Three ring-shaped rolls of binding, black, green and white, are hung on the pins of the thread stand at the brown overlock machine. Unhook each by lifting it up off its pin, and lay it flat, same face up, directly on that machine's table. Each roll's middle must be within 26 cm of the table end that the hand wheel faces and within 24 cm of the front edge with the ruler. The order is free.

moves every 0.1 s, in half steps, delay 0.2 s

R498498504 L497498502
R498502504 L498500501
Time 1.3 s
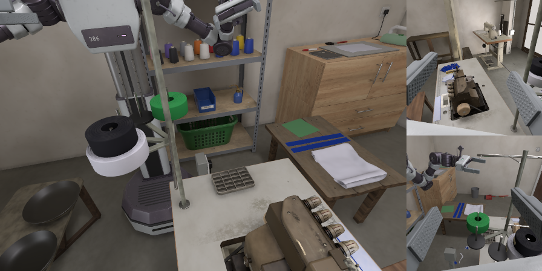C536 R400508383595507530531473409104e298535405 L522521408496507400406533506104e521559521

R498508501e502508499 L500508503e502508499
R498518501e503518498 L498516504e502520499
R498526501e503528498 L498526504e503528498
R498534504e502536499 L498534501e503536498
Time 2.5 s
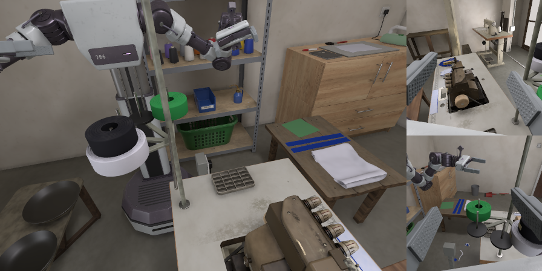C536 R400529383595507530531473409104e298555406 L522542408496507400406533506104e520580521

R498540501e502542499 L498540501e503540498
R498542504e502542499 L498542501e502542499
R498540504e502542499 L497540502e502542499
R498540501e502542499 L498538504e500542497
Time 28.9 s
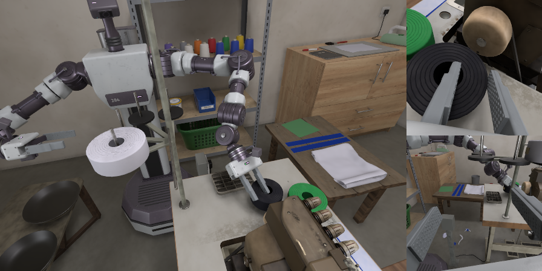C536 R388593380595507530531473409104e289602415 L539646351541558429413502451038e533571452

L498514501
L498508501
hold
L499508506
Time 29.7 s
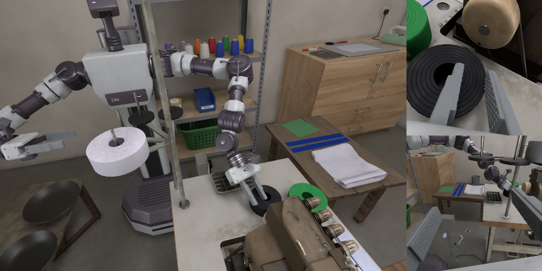C536 R388593380595507530531473409104e289602415 L539649350542557429413502451030e532573451

hold
L504508505
L507506505
L502486503
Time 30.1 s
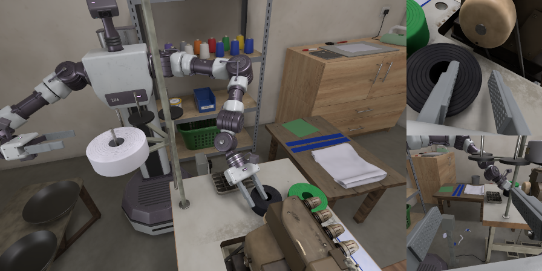C536 R387593380595507530531473409104e289602415 L538649350542557429413502451043e532573451

L498460504500502500525
L489430506500504500500
L481414512500506500500
L472404517500510500500e508452527
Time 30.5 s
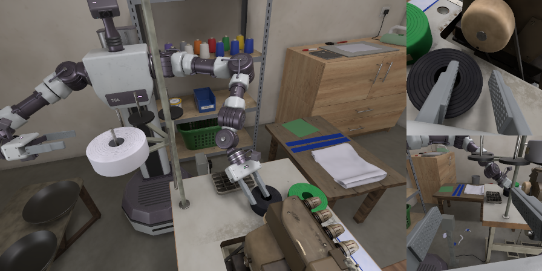C536 R388593380595507530531473409104e289602415 L538642351540557429412502452049e534569454

L462402523501512502500
L453400524501516502500
L447404529501518502500
L444406532501518502500
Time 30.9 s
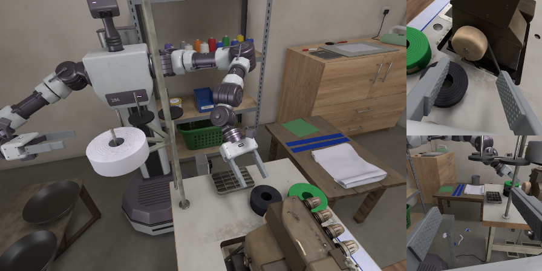C536 R388593380595507530531473409104e289602415 L530621355533557425408501460069e536559461

L441408531503516500500e497452522
L439408530503516500500e492448516
L438408531503516500500
L435412531503516500500
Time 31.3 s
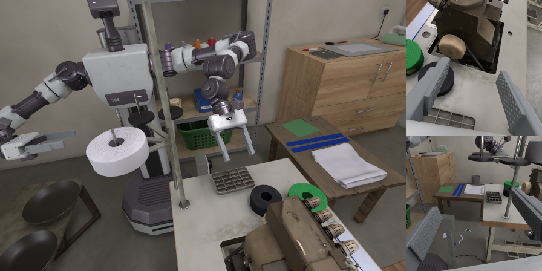C536 R388593380595507530531473409104e289602415 L518602361523558422404501472069e536550467

L432412530501514502500
L428414529501512502500
L423416525503510500500e469434489
L415422518503508500500e455424479
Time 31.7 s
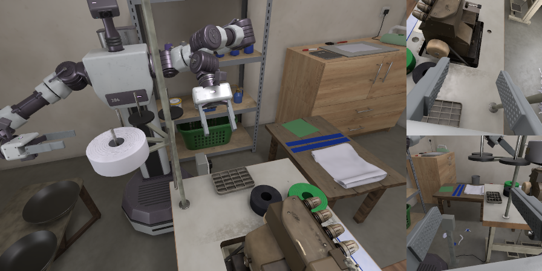C536 R388593380595507530531473409104e289602415 L504583368514559421402501483069e533540469

L411430514503504500500e446422474
L407438507e432412472
L404446501503500500500e422414469
L401454494501498502500e411422461
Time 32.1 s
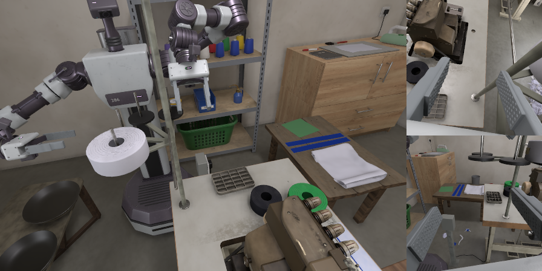C536 R388593380595507530531473409104e289602415 L485568370512560421401501486069e522523465

L399462485501494502500e396422462
L399470475500492500500e384430456
L400478467500490500500e381450446
L404488456498488501500e382470438
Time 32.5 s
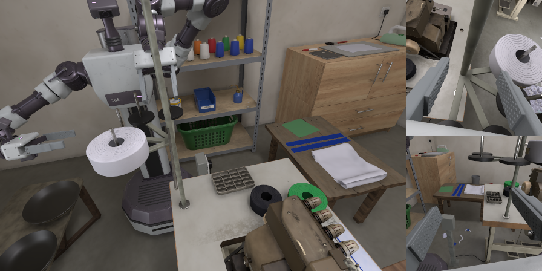C536 R388593380595507530531473409104e289602415 L463560367514561422402501482069e500506458

L410494447498486501500e374476444
L417502440497486500500e371486449
L424506435497486500500e375504445
L433516431496486498500
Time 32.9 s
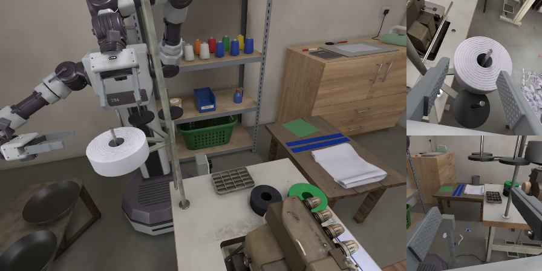C536 R388593380595507530531473409104e289602415 L445558357521561424404500474069e480500448

L444524429494486499500
L468528444496490501500
L489526463
L504518482
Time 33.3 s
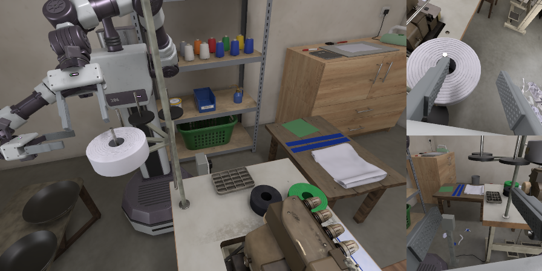C536 R387593380595507530531473409104e289602415 L430564341530559425407500463069e452506434

L507510492499500498500
hold
hold
hold
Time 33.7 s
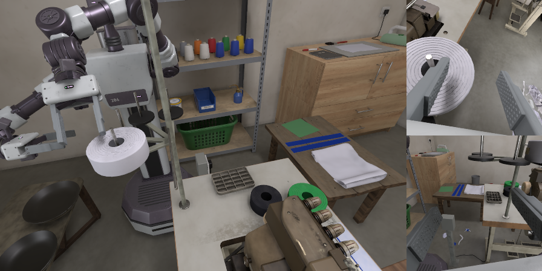C536 R388593380595507530531473409104e289602415 L431567337531559425407500462069e450509432

hold
L510514500
L513528494
L512530496
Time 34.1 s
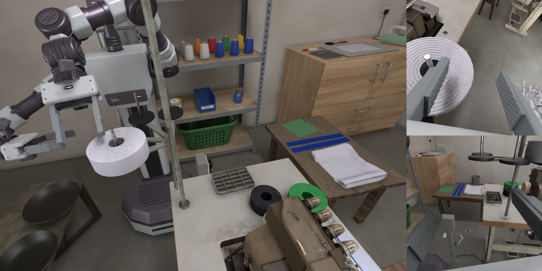C536 R388593380595507530531473409104e289602415 L431567337531559425407500462069e451509431

L506522498
L497512500
L489508499
L483508495
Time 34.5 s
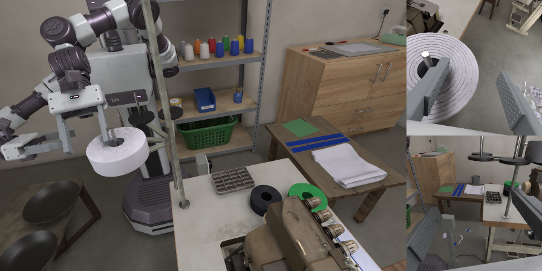C536 R388593380595507530531473409104e289602415 L432572336531558425407501462069e451511429

L482506494501500504500
L490498497
L504492502
L519492508
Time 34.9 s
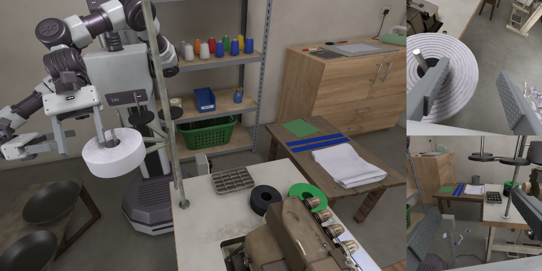C536 R388593380595507530531473409104e289602415 L430572335532558425408501462069e449512428

L528498513
L523514510
L511526501
L503520498
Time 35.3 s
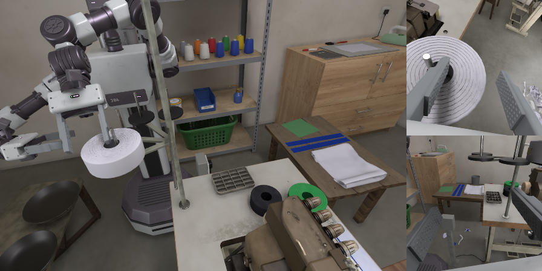C536 R388593380595507530531473409104e289602415 L434572336530559425407500462069e454511429

L500506500
hold
L502498506500500500464
hold
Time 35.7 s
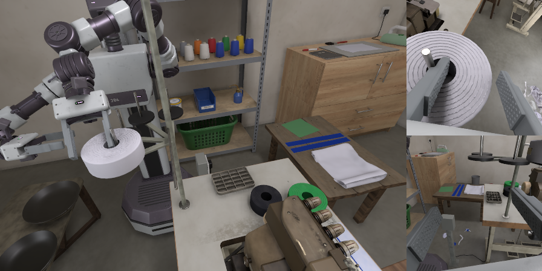C536 R388593380595507530531473409104e289602415 L434575335531559425407500462069e454512428

hold
hold
hold
hold
